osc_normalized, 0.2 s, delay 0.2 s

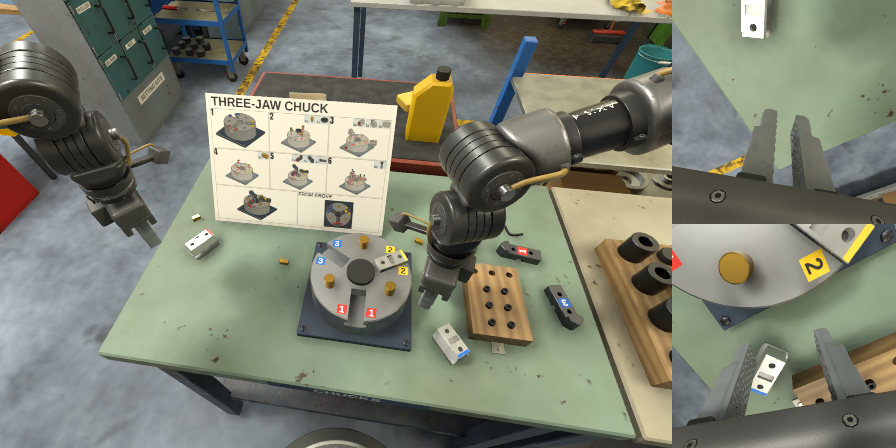R 402 -171 114, 1 1 -100, 92 -39 0, 50. L 481 334 172, 0 0 -100, -76 -65 0, 14. Base. Camera 126 -1 653, 62 0 -78, -1 -100 0

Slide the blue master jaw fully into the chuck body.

[-0.123, -0.093, -0.088, -0.013, -0.003, -0.313, 0.09, 0.000, 0.000, 0.000, 0.000, 0.000, 0.000, 0.75, 0.000, 0.000, 0.000]
